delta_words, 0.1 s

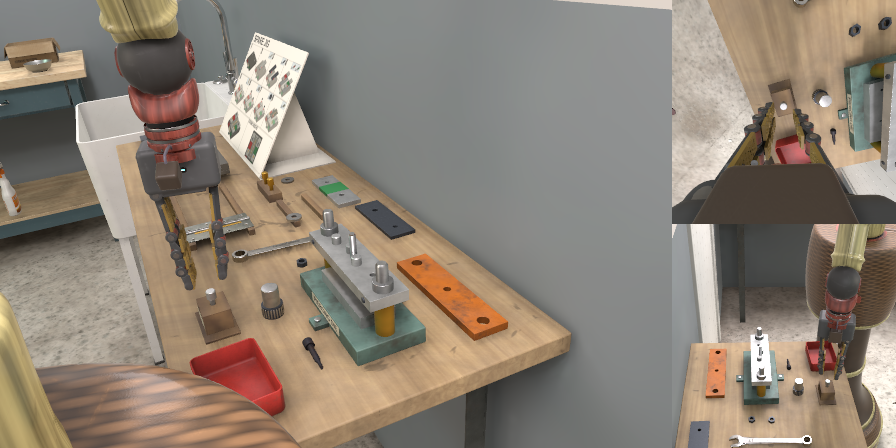R -211 381 647, 1 100 0, 99 -1 17, 30. Camera 483, -4 46 89, 100 8 0

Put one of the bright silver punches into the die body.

R left 5 down 3 away 3 tipleft 1
